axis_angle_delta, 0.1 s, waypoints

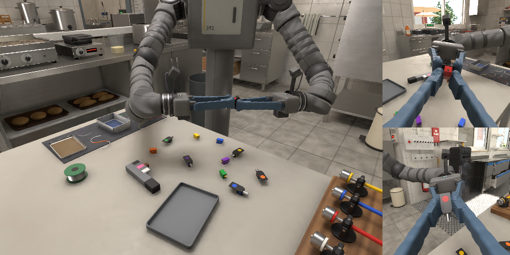R 607 46 166, -25 97 0, 96 25 15, 18. L 600 79 156, 26 -97 0, -95 -26 -17, 10. Camera 1241 33 415, -87 -13 -47, -15 99 -1

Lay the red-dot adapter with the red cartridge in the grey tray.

right position: 0.0 -0.1 -0.2; rotation: 0.60 0.21 0.77 0.4; gripper: 0.0
left position: 0.1 -0.4 -0.1; rotation: 0.97 0.05 0.24 0.3; gripper: 0.0
